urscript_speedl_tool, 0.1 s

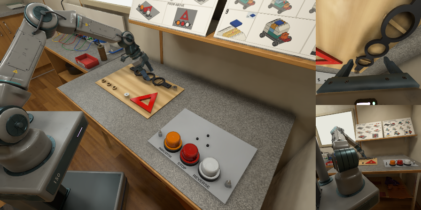R -74 517 817, 47 88 -8, 14 2 99, 92. Base. Camera 1355, -3 68 73, 100 5 0

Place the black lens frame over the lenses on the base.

speedl(in_tool([0.043, 0.071, -0.013, 0.01, -0.05, 0.02]), a=5)
rq_move(42)
set_base([0.000, 0.000, 0.00])
